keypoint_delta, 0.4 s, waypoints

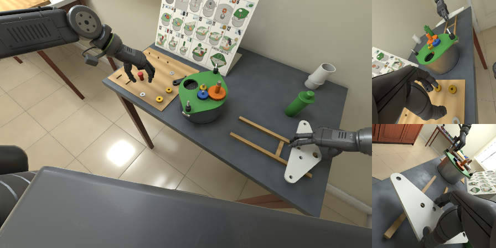R 366 431 154, 0 100 0, -84 0 55, 76, tips 13 -6 105, 20 83 105, 6 83 105, -9 35 47, -18 35 43. L -154 372 395, 0 100 0, -99 0 -12, 40, tips 12 -14 105, 20 -66 106, 5 -66 105, -8 -34 55, -18 -33 50. Base. Head 10 60. Camera 488, 0 87 50, 100 0 0

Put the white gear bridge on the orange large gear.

R388408580488499510511499492t500513502i499493502m500495501r500500500l501499501 L472534521495500502504501500t500500500i500500500m500500500r500500500l500500499 B500500500
